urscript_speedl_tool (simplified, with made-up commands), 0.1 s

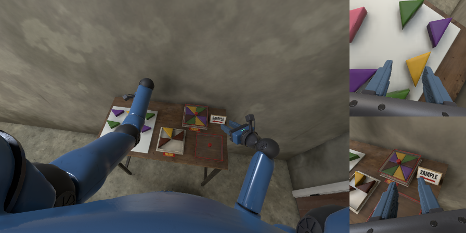R 257 661 361, -35 58 74, 91 0 42, 38. L -247 779 524, -46 88 -13, -28 0 96, 56. Base. Camera 855, 0 85 53, 100 0 0

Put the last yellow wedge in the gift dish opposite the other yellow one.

right: speedl(in_tool([0.000, 0.000, 0.000, 0.00, 0.00, 0.00]), a=5)
right: rq_move(153)
left: speedl(in_tool([0.034, 0.045, 0.033, -0.33, 0.73, 0.45]), a=5)
left: rq_move(102)
set_base([0.000, 0.000, 0.00])
